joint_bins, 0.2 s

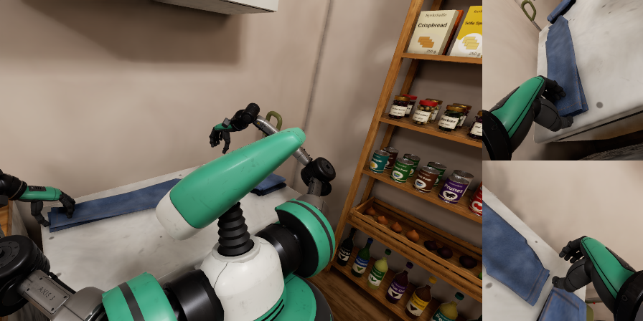R joints 129 67 -70 102 -97 81 -155, 601 -289 1032, 17 1 -98, 97 17 17, 46, tips 14 16 124, 21 77 126, 4 78 126, -12 78 122, -27 80 109. L joints 117 33 -80 31 123 -96 -82, 689 282 867, 1 -8 -100, -8 99 -8, 46, tips 15 -16 125, 21 -77 126, 4 -77 125, -13 -78 122, -27 -80 109. Torso joints 82. Base. Camera -138 250 1420, 67 -60 -44, -64 -76 8

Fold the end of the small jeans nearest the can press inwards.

128 128 128 128 128 128 128 122 128 128 128 128 128 128 128 128 128 128 128 128 128 128 128 128 128 128 128 128 128 128 125 128 128 128 128 128 128 128 128 128 128 128 128 128 128 128 128 128 128 128
